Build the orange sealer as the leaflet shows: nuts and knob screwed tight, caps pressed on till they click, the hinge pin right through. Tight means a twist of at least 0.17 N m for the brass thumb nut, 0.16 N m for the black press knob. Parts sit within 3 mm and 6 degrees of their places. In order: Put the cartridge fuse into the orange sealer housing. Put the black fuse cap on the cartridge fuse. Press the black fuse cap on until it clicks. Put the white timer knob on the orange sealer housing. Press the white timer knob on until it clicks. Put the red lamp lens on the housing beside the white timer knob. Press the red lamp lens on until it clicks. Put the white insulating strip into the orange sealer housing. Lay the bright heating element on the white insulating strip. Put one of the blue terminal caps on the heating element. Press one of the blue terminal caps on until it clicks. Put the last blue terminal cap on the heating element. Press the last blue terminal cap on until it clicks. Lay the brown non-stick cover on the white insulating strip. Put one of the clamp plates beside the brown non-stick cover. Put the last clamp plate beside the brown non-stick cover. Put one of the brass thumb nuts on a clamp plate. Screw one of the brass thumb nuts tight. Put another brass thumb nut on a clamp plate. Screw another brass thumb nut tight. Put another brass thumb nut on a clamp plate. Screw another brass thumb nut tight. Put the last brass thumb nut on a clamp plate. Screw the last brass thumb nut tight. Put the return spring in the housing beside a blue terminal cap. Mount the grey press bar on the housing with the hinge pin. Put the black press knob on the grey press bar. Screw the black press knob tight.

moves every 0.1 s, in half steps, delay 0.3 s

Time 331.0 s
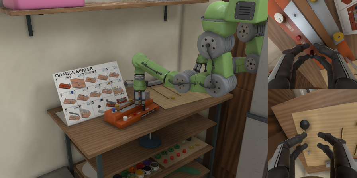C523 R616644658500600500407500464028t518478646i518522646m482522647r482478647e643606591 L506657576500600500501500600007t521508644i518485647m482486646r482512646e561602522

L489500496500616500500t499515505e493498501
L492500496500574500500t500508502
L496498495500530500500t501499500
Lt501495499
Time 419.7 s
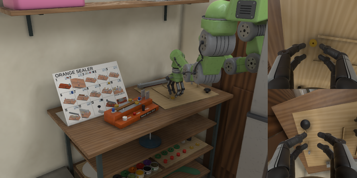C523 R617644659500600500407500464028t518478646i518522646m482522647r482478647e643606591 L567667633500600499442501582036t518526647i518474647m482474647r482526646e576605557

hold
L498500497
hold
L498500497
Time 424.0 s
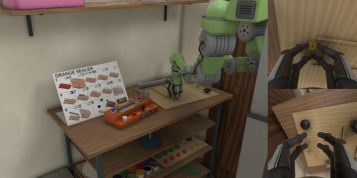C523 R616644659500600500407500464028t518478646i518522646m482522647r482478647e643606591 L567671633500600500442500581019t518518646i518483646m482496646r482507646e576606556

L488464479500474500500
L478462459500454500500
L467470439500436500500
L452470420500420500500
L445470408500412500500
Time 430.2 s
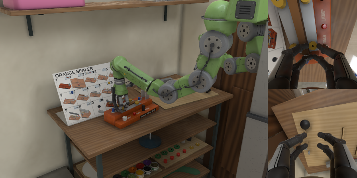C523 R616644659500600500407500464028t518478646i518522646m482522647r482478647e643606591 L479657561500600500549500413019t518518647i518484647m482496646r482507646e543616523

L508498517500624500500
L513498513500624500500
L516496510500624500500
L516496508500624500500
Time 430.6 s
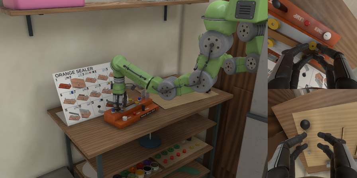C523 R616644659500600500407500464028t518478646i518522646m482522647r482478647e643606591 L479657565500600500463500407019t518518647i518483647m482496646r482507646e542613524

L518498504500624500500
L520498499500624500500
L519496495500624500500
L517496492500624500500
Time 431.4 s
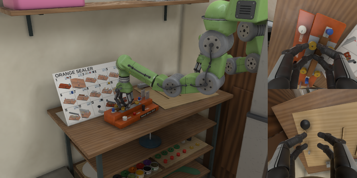C523 R616644659500600500407500464028t518478646i518522646m482522647r482478647e643606591 L486657567500600500417500556019t518517647i518483647m482496646r482507646e548608523

L502498480500624500500
L499498480500624500500
L495498481500624500500
L492496483500624500500
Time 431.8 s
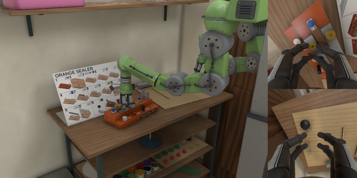C523 R616644659500600500407500464028t518478646i518522646m482522647r482478647e643606591 L488657563500600500491500600019t518517647i518483647m482496646r482507646e551606521

L489496486500616500500
L493498491500574500500
L498498497500530500500
Le502474499
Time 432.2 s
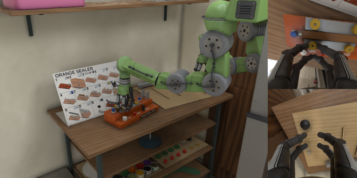C523 R616644659500600500407500464028t518478646i518522646m482522647r482478647e643606591 L486657560500600500572500570019t518517647i518483647m482496646r482507646e551602519

hold
hold
Le503488500
hold
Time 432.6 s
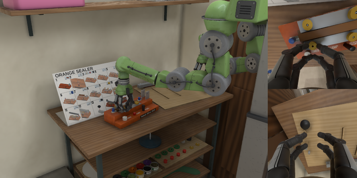C523 R616644659500600500407500464028t518478646i518522646m482522647r482478647e643606591 L485657559501600500586500551019t518518647i518483647m482496646r482507646e551599519

hold
L502496499501496502500t500494498i500511496m500510496r500490496
L503494500501492502500t500498500i500504499m500503499r500497499
L503488500500490500500t500501500i500499500m500499500r500501500
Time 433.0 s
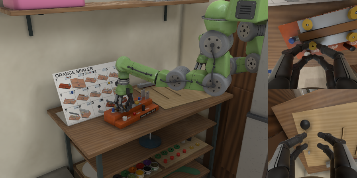C523 R616644659500600500407500464028t518478646i518522646m482522647r482478647e643606591 L485657559500600500586500552019t518518647i518483647m482496646r482507646e551598519

L502482503500482500500t500501500i500499500r500501500
L503484508500446500500t500502499i500498499m500498499r500502499
L507492512500404500500t500505500i500495500m500493500r500507500
L508496514500382500500t500504500i500496500m500487500r500511500
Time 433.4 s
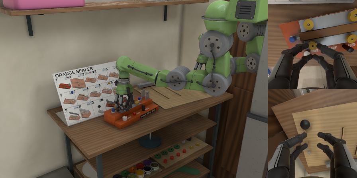C523 R616644659500600500407500464028t518478646i518522646m482522647r482478647e643606591 L486655560500600500582500557021t518519647i518482647m482495647r482509647e551598518

L507498512500376500500t500501500i500499500m500487500
L503498513500376500500t500498500m500491500e495512509
L500500513500376500500
L497500512500376500500t500498500
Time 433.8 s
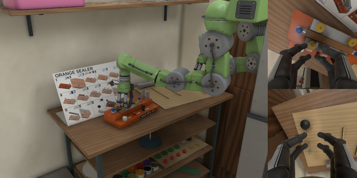C523 R616644659500600500407500464028t518478646i518522646m482522647r482478647e643606591 L487654562500600500529500596028t518523647i518479647m482487647r482516647e551600520

L493498511500376500500
L489498509500376500500
L488498507500376500500
L487498503500376500500
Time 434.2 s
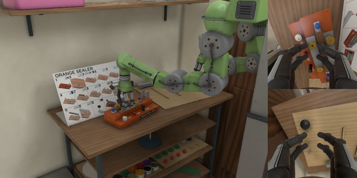C523 R616644659500600500407500464028t518478646i518522646m482522647r482478647e643606591 L486654565500600500443500582025t518520647i518479647m482480647r482520647e549603522

L487498500500376500500
L488500497500376500500
L488498494500376500500
L488498492498376501500
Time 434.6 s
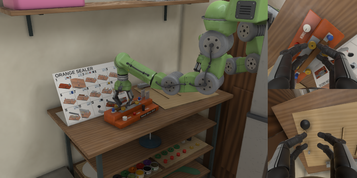C523 R616644659500600500407500464028t518478646i518522646m482522647r482478647e643606591 L483654567500600500400500507025t518520647i518479647m482480647r482520647e546606524

L490498487500376500500
L493498485500378500500
L495498484500378500500
L500500484500376500500
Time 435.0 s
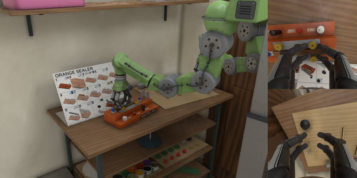C523 R616644659500600500407500464028t518478646i518522646m482522647r482478647e643606591 L481654566500600500432500427025t518520647i518479647m482480647r482520647e543609525

L502500483500376500500
L506498485500376500500
L509498485500376500500e505510496
L513500487500376500500
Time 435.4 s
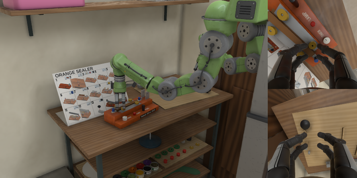C523 R616644659500600500407500464028t518478646i518522646m482522647r482478647e643606591 L480654563500600500514500401025t518520647i518479647m482480647r482520647e542613524

L514500489500376500500
L515500493500378500500
L515502496500386500500
L510502500499426498500
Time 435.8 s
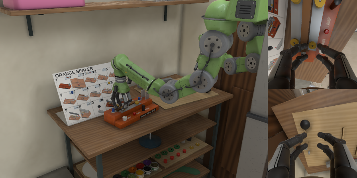C523 R616644659500600500407500464028t518478646i518522646m482522647r482478647e643606591 L481654560500600500586500449025t518520647i518479647m482480647r482520647e544616522

L504500499499470498500
Le506478495
Le508480494
hold
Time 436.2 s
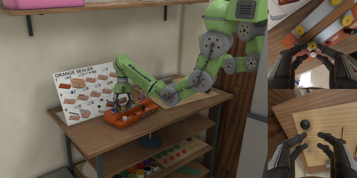C523 R616644659500600500407500464028t518478646i518522646m482522647r482478647e643606591 L484654560500600500599500512025t518520647i518479647m482480647r482520647e545619522

hold
L502500499501504502500t500497500i500503500m500503500r500497500
L502500499501508502500t500495500i500505500m500505500r500495500
L500502497500510500500t500495500i500505500r500495500
L500504497500510500500t500498499i500502499m500502499r500498499
L499506498500510500500t500495498i500508497m500507497r500493497
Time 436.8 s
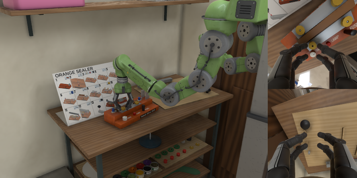C523 R616644659500600500407500464028t518478646i518522646m482522647r482478647e643606591 L484655560500600500599500512024t518519647i518480647m482481647r482520647e545619522

L499508498500518500500t500492497i500512496m500512496r500488496
L494506499500554500500t500494499i500508498m500507498r500492498
L490506500500596500500t500495499r500496499
L488508502499618498500t500496499i500507498m500502500r500498500
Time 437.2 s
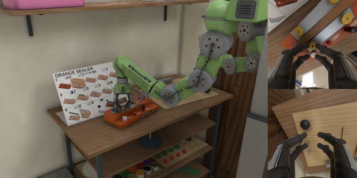C523 R616644659500600500407500464028t518478646i518522646m482522647r482478647e643606591 L483655560500600500600500505015t518515646i518485646m482486646r482515646e545620522

L489508506497624500500t500495498i500508497m500503499r500497499
L491508507498624501500
L495508509500626500500t500496499i500506498m500501499r500499499
L497508510500626500500i500505498
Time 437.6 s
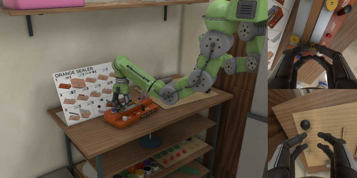C523 R617644659500600500407500464028t518478646i518522646m482522647r482478647e643606591 L481655560500600501586500450008t519512645i518488645m482493644r482507644e543618522

L499508511498624501500t499497499
L502508512500624503500
L506508511501626502500t499497499i500506498m500501500
L507508509500626500500t499495498i500509497m500504499r500497499
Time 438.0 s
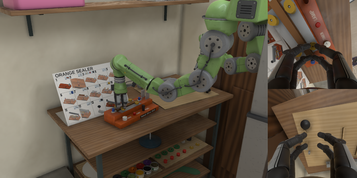C523 R617644659500600500407500464028t518478646i518522646m482522647r482478647e643606591 L480655563501600500515500401008t519512645i518488645m482493643r482507644e542614524

L509508508500624500500t500494498i500510496m500505498r500495498
L512508506501624502500
L514508504501624502500
L516508500500626500500t499495499i500510497m500503499r500497499
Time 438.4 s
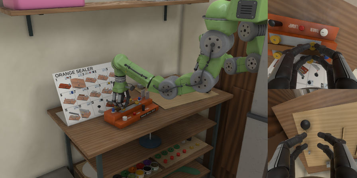C523 R617644659500600500407500464028t518478646i518522646m482522647r482478647e643606591 L481655566501600500433500426009t519512645i518487645m482493644r482507643e543611525

L516508498500626500500i500509497m500502499r500498499
L515508493500626500500t499497499i500508498m500501500
L515508490502624499500t500499499i500507498m500499500r500501500
L513508487502624499500t500500499i500504499m500497501r500502501
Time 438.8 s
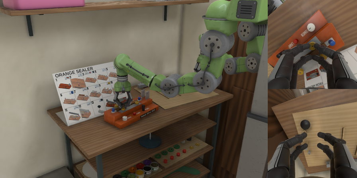C523 R617644658500600500407500464028t518478646i518522646m482522647r482478647e643606591 L483655567500600500400500504008t519511645i518487645m482494643r482507643e545609524

L510508487502626499500t500501500i500503499m500496501r500504501
L506508485502626499500t500499500i500505499m500499500r500501500
L503508485500624497500t500496499i500509497m500505498r500495498
L500508484499624498500t500495498i500511496m500507497r500493497
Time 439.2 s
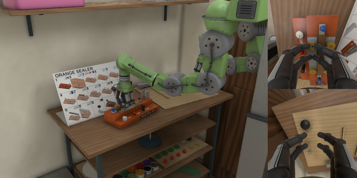C523 R616644659500600500407500464028t518478646i518522646m482522647r482478647e643606591 L486655565500600500440500580009t519511645i518487645m482492644r482508644e549607522

L498508484500626500500
L493508485502626499500
L492508486500616497500
L495506491499576498500
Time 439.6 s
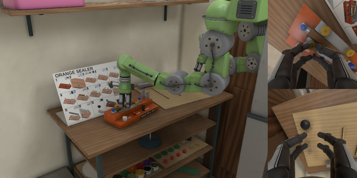C523 R617644658500600500407500464028t518478646i518522646m482522647r482478647e643606591 L487655562499600500524500597009t519511645i518486645m482493643r482507643e550604520

Le497472500
Le498476501
hold
L502506499499494498500i500511497r500496499
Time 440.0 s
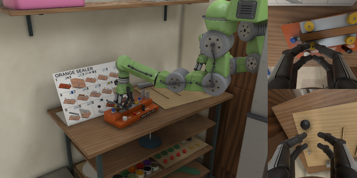C523 R616644659500600500407500464028t518478646i518522646m482522647r482478647e643606591 L485655560499600501584500554008t519511645i518487645m482494643r482506643e550600519

L507498502499454498500t500497499i500508498m500501500r500499500
L511490507499410498500t500501501i500502500m500495502r500505502
L510490510500388500500t500504501i500497501m500491503r500509503
L510492513500384500500t500504502m500492503
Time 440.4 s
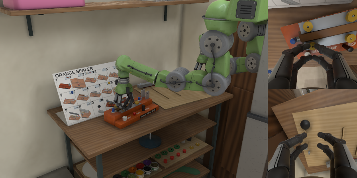C523 R616644659500600500407500464028t518478646i518522646m482522647r482478647e643606591 L485655560500600500585500553008t519511645i518487645m482494643r482506643e550599519

L507496512500384500500i500496501
L503498513500384500500i500498501
L497498512500384500500
L496500511500382500500
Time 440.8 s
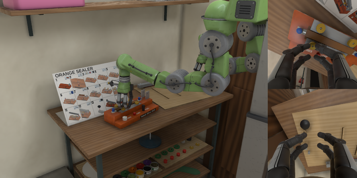C523 R616644659500600500407500464028t518478646i518522646m482522647r482478647e643606591 L487654562500600500529500596013t519515646i518486646m482487646r482513646e551602520

L493498511500384500500
L492498509500384500500
L489498506500384500500
L488500502500384500500
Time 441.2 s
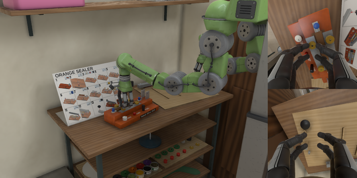C523 R616644659500600500407500464028t518478646i518522646m482522647r482478647e643606591 L486654565500600500448500585016t519516647i518484647m482485647r482515646e549606522

L486500498500384500500
L488498497500382500500
L488498494500384500500
L489498493500384500500
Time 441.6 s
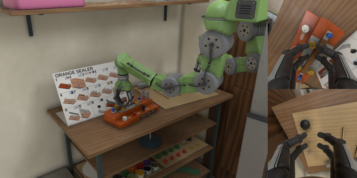C523 R616644659500600500407500464028t518478646i518522646m482522647r482478647e643606591 L484654567500600500402500519016t519516647i518484647m482485647r482515646e546609524

L491500489500384500500
L493498488498384501500
L494498487500384500500
L498498484500384500500
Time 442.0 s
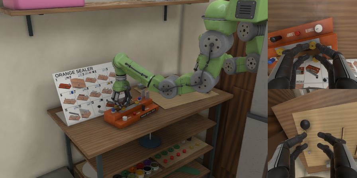C523 R616644659500600500407500464028t518478646i518522646m482522647r482478647e643606591 L481654566501600500421500439016t519516647i518484647m482485647r482515646e543611525

L500500484500384500500
L503500485500384500500
L506498485500384500500
L509498485500384500500
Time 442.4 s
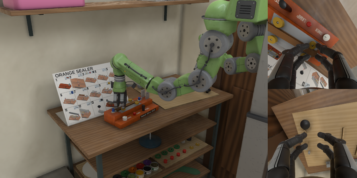C523 R616644659500600500407500464028t518478646i518522646m482522647r482478647e643606591 L480654563500600500492500400016t519516647i518484647m482485647r482515646e542614524

L511498488500384500500
L514500492500384500500
L516502495500384500500
L516504498500392500500
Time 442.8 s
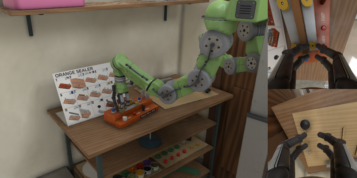C523 R616644659500600500407500464028t518478646i518522646m482522647r482478647e643606591 L481654561500600500569500427016t519516647i518484647m482485647r482515646e543618523

L510500497500432500500
L504498499500474500500
hold
L502500499500500500500
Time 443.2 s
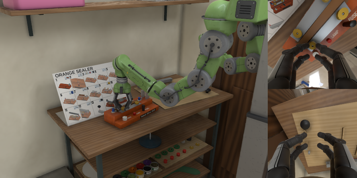C523 R616644659500600500407500464028t518478646i518522646m482522647r482478647e643606591 L483655560500600500600500501016t519516647i518484647m482485647r482515646e545620522

hold
L500500497500502500500t500498499i500502500m500501500r500499500
L500504497500512500500t500495498i500506498m500505498r500496499
L499510498500528500500t500498500i500502500m500501500r500499501
L493508501500566500500
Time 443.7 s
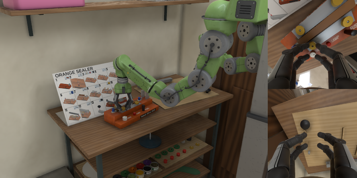C523 R616644659500600500407500464028t518478646i518522646m482522647r482478647e643606591 L484655560500600500599500513016t519516647i518484647m482485647r482515646e545620522

L490508500500602500500r500501501
L487508503499620498500t499500500
L488508504497624500500
L491508507498624501500
